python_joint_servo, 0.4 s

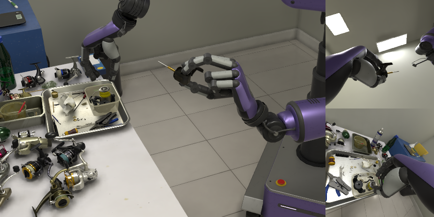R joints -38 102 28 112 60 -90 121, 597 -808 123, 0 0 -100, 5 -100 0, 47, tips 26 46 218, 42 119 219, 11 119 219, -17 70 116, -37 69 105. L joints 51 -7 -67 56 31 51 14, 779 -372 294, 39 -91 14, 4 -14 -99, 26, tips 27 -55 217, 42 -107 219, 11 -106 219, -17 -76 98, -40 -73 89. Torso joints 409. Camera 2104 154 1063, -77 -36 -53, -40 91 -4
right.servo_j([-0.662, 1.783, 0.483, 1.957, 1.048, -1.578, 2.111])
right.gripper.move(0.047)
right.move_thumb(0.026, 0.046, 0.218)
right.move_index(0.042, 0.119, 0.219)
right.move_middle(0.011, 0.119, 0.219)
right.move_ring(-0.017, 0.070, 0.116)
right.move_little(-0.037, 0.069, 0.105)
left.servo_j([0.893, -0.127, -1.175, 0.982, 0.545, 0.882, 0.238])
left.gripper.move(0.026)
left.move_thumb(0.027, -0.055, 0.217)
left.move_index(0.042, -0.107, 0.219)
left.move_middle(0.011, -0.106, 0.219)
left.move_ring(-0.017, -0.076, 0.098)
left.move_little(-0.040, -0.073, 0.089)
torso.move(0.409)

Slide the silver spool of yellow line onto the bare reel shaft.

right.servo_j([-0.701, 1.793, 0.467, 1.956, 1.027, -1.534, 2.150])
right.move_thumb(0.026, 0.045, 0.217)
right.move_index(0.041, 0.119, 0.219)
right.move_little(-0.036, 0.069, 0.105)
left.servo_j([0.893, -0.128, -1.174, 0.982, 0.546, 0.885, 0.239])
left.gripper.move(0.011)
left.move_thumb(0.029, -0.084, 0.208)
left.move_index(0.039, -0.096, 0.216)
left.move_middle(0.010, -0.089, 0.211)
left.move_ring(-0.017, -0.075, 0.098)
left.move_little(-0.039, -0.073, 0.089)
